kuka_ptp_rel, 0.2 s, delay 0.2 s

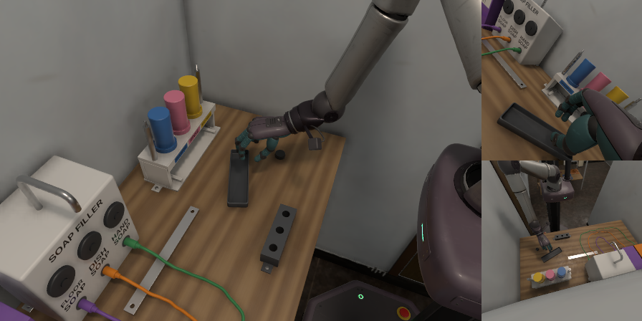R joints 49 64 16 108 -67 -41 3, 524 -133 97, 32 13 -94, 87 34 34, 26, tips 15 26 125, 24 67 126, 7 68 125, -10 41 66, -21 39 59. Torso joints 820. Base. Camera 309 440 735, 27 -63 -73, -92 -39 0

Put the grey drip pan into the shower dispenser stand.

GRIP(26.1)
